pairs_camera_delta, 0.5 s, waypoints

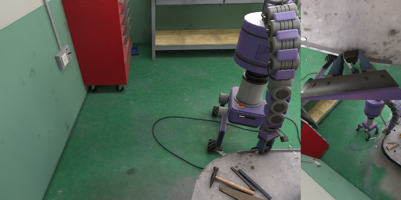R 613 256 1068, 9 87 49, -91 28 -32, 46. Base. Camera 906, -2 -78 -62

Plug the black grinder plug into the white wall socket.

position x=+0 y=+2 z=+1 rotation rx=-0.1 ry=+0.0 rz=+0.2 grip=-40 | base forward=+0 left=+0 turn_left=+0.0
